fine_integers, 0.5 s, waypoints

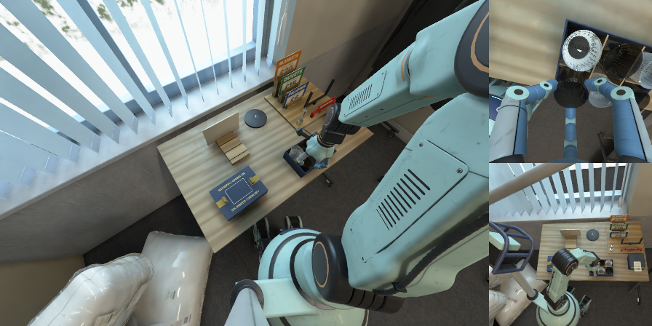R 300 -76 93, -1 1 -100, 25 -97 -1, 47, tips 0 -30 147, 27 17 147, -28 16 146. Base. Camera 35 205 690, 42 -3 -91, -7 -100 0
30015,-7628,9345,-31094,-3910,170,4701,0,-3031,14653,2720,1669,14656,-2788,1629,14632,0,0,0

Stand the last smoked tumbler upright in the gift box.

30021,-7628,7779,-31102,-3906,132,3220,0,-1303,14001,621,669,13856,-604,500,13730,3,1,0
